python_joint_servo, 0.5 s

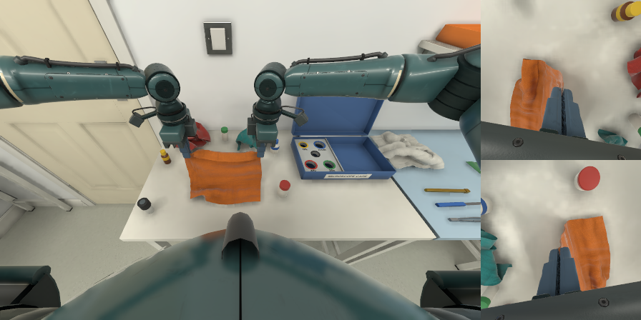R joints 102 24 -104 96 101 -80 -21, 455 -61 138, -1 2 -100, -100 -1 1, 2. L joints 107 39 -110 104 100 -78 -29, 452 162 138, 1 0 -100, 100 0 1, 2. Torso joints 342. Base. Head 0 48. Camera 108 0 489, 67 0 -74, 0 -100 0
right.servo_j([1.778, 0.415, -1.808, 1.673, 1.758, -1.388, -0.358])
right.gripper.move(0.002)
left.servo_j([1.868, 0.688, -1.924, 1.819, 1.750, -1.357, -0.500])
left.gripper.move(0.002)
torso.move(0.342)
base.move(0.000, 0.000, 0.000)
head.move(0.000, 0.838)

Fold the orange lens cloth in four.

right.servo_j([1.867, 0.471, -1.743, 1.854, 1.828, -1.449, -0.230])
right.gripper.move(0.000)
left.servo_j([1.989, 0.763, -1.890, 2.002, 1.830, -1.427, -0.400])
left.gripper.move(0.000)
torso.move(0.343)
head.move(-0.002, 0.836)
